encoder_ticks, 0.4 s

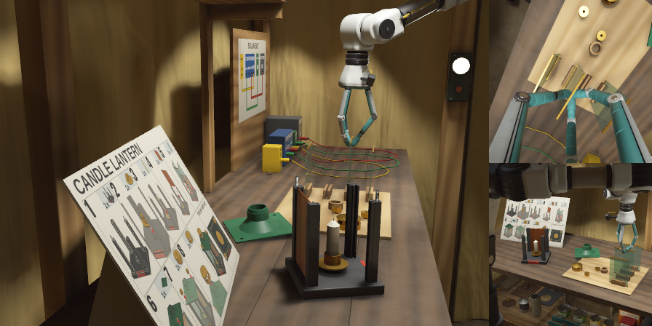R joints 101 68 -122 108 85 -66 43, 516 -422 162, 3 0 -100, 100 -5 3, 0, tips 0 -6 199, 4 4 199, -4 4 199. Torso joints 490. Camera 513 933 402, 21 -95 -22, -98 -21 0
3193,2823,655,3280,3013,1295,2543,0,0,-6,199,4,4,199,-4,4,199,490

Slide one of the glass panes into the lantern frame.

3253,2791,666,3344,3045,1240,2495,29,0,16,189,-20,-13,186,21,-13,185,490
